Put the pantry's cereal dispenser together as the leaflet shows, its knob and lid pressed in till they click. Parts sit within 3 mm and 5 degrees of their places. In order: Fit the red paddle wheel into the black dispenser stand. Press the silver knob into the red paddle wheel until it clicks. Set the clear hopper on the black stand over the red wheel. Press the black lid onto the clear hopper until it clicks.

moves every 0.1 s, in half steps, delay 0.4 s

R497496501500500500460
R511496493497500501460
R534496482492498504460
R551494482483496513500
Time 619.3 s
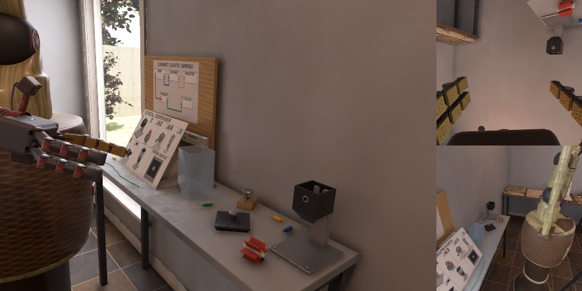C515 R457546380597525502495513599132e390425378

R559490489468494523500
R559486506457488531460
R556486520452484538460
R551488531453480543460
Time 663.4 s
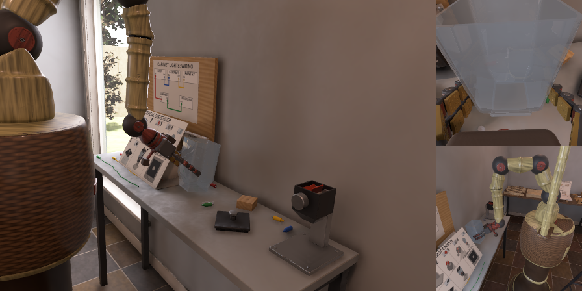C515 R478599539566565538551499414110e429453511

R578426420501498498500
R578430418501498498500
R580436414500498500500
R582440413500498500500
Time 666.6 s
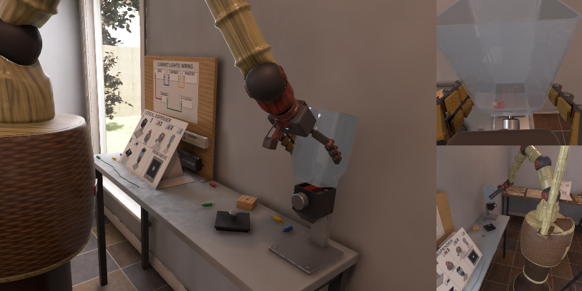C515 R565557448559565547563499423110e460429428

R488496493510500491500
R484496490513500488500
R485496488514500486500
R485496488513500488500
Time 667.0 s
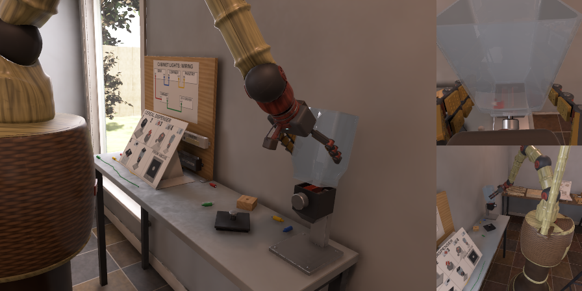C515 R565557448560564548563498423110e460429427

R488496492510500491500
R491496495507500492500
hold
R496494501
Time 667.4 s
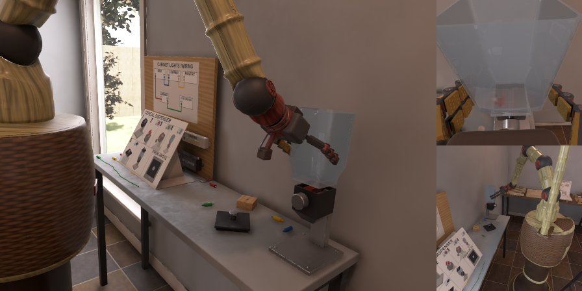C515 R562557446565554553563500423110e460432424

hold
hold
hold
hold
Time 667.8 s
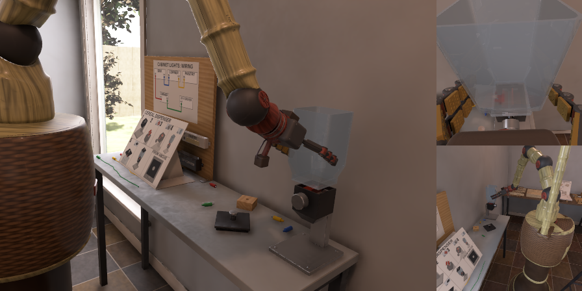C515 R561557444568549555563500423110e461434421

R496496501
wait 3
R497496503
R500498506
R502502507
R502502507
R502502507501500498500
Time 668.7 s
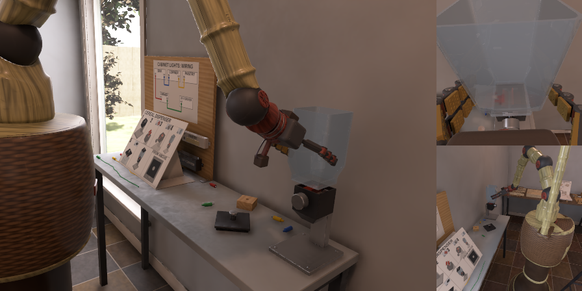C515 R561557444567549555563500423110e461434421

R502502507
R502502507
R502502507501502498500
R500502506
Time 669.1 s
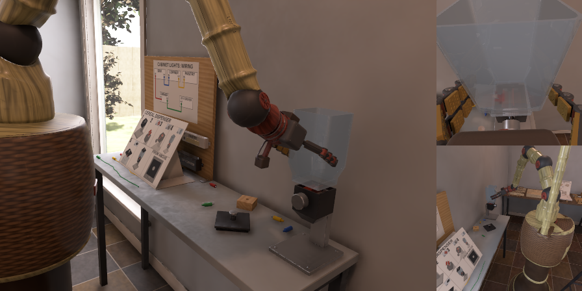C515 R562558445567549555563500423110e461435421

R499504504
R497504501
R497506501
R497506501
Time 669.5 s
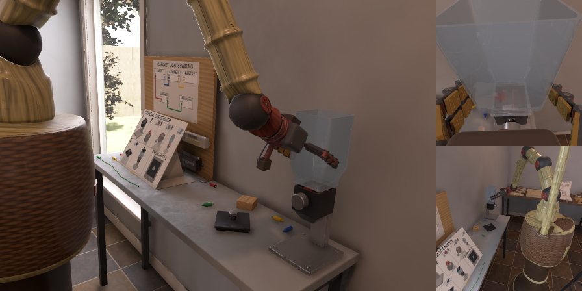C515 R563559446568548555563500422110e463436422

R497506501
R496506501
R496506501
R497506501
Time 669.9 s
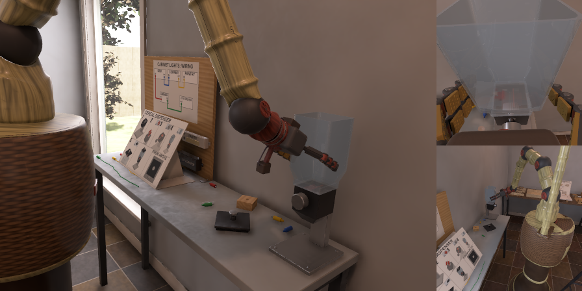C515 R563561447568548555563500422110e464438422

R497504501
R497504503
R495504502
R495508502
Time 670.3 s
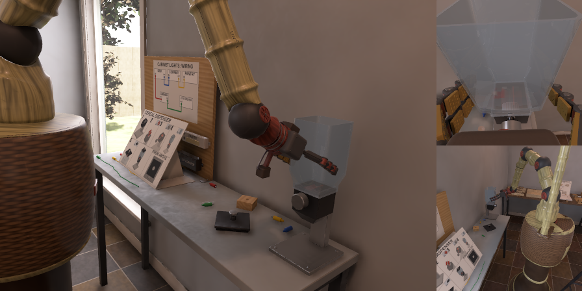C515 R563564447568548555563500422110e464440422

R495514502
R496518501
R497496501
hold
